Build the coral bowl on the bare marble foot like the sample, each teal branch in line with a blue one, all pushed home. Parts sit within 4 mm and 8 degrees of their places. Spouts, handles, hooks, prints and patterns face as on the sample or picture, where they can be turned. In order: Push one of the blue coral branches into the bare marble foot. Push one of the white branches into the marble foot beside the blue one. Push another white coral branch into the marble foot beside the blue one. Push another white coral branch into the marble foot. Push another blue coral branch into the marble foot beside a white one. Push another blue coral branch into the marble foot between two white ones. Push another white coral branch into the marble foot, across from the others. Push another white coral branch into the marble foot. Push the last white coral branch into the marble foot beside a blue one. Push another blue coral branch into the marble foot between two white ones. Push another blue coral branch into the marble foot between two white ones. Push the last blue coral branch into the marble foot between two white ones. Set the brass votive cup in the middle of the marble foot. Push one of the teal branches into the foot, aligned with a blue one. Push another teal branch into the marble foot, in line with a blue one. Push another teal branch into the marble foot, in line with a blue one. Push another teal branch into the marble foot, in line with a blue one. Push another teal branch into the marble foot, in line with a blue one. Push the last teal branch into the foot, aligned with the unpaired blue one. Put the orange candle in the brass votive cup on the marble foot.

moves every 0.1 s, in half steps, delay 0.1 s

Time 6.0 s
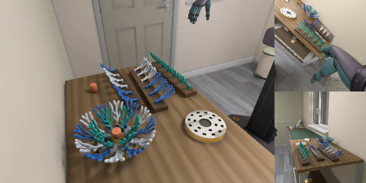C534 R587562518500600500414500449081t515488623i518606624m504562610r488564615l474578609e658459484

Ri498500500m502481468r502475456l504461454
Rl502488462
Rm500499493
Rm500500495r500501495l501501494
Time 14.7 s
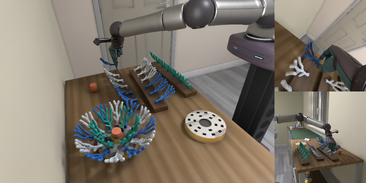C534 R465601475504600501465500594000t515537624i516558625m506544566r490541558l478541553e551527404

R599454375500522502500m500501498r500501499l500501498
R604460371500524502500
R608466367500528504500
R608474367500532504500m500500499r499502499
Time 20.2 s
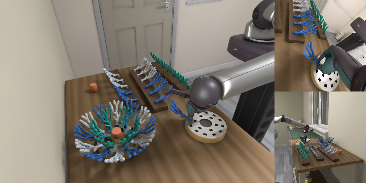C534 R542615375496600505535496594004t514534623i516561625m506545563r490543556l478542551e620536354

Rt500498500i499501500m500499504r500498504l500499503
R500498502r500499503
Rt501498501i500501500m500499508r500498507l501498506
Rm500500505l501499503
Rt501499501r500500504
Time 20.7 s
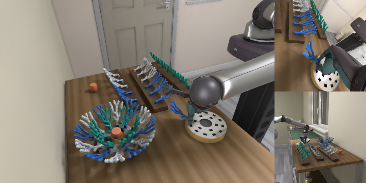C534 R542615375496600505535496594006t515532624i515562625m506543569r490541561l478540555e620536354

Rm500500502r500500502l500500502
Rm500500502r500500502
Rm500500502
Rm500500502r500500502l500500502
R500500504m500500502
Rl501500501
Rl501499501
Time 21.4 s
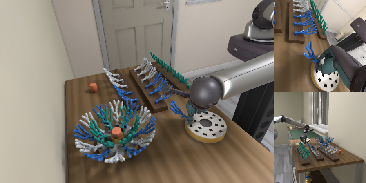C534 R542615375496600505535496594006t515531625i516562625m507543574r490541566l478540559e620536354

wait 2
R502490502
R500480504t500497500i499503500
R496462510500498500500
R489444518500496500500
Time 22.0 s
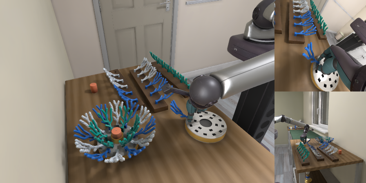C534 R542612375496600506534496594009t515530625i515564625m507544574r490541566l479539560e621535354

R475424535500494500500e494464504
R461410553498490500500i500501500e486458506
R444410576498484498500e470458509
R429420596498480498500e454456513
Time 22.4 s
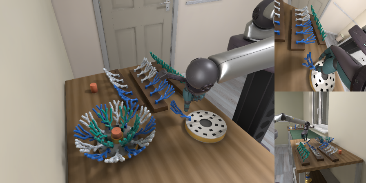C534 R537600382496600505530497595011t515529625i515565625m507544574r490541566l479539560e619529355

R415440614498474496500e438468516
R407460627498470496500
R402478635498468496500
R398490637498466496500
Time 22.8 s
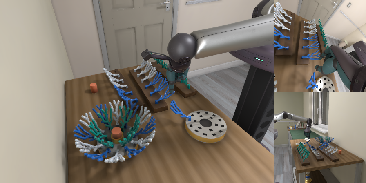C534 R522592400498600503515498599011t515529625i515565625m507544574r490541566l479539560e608523358

R396496639500464496500e399490537
R396498639500464496500e395492545
R396498639500464496500e393490553
R394500639498464496500e390490563
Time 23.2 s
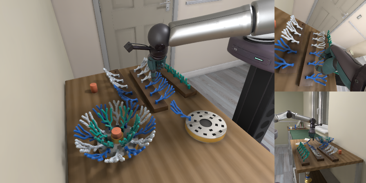C534 R506592421501600502496498600011t515529625i515565625m507544574r490541566l479539560e592521365

R394498641498464496500
R394500641500464498500
R396506637500466498500
R400512633500468498500
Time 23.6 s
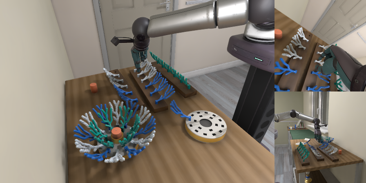C534 R489592443503600502477499597011t515529625i515565625m507544574r490541566l479539560e574519377

R405526623500472498500e403516597
R413538612500476498500
R427550596500482498500
R442556578500486500500
